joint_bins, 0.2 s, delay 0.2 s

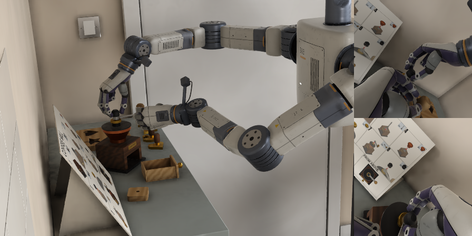R joints 89 58 -88 84 81 -56 13, 659 -339 188, 0 -1 -100, 96 26 -1, 26, tips 15 26 124, 24 68 125, 6 68 125, -10 40 62, -21 39 56. L joints 53 -12 -78 72 -22 -41 156, 567 -336 181, 24 -96 -18, -97 -24 0, 12, tips 15 -34 124, 21 -60 126, 4 -60 125, -12 -61 122, -27 -63 109. Torso joints 677. Camera 842 1465 747, -20 -93 -31, -97 23 -6

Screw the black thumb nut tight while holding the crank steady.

119 111 147 89 162 90 36 73 128 127 128 128 128 128 128 128 128 128 128 129 128 128 129 128 128 128 128 128 128 128 30 128 128 128 128 128 128 128 128 128 128 128 128 128 128 128 128
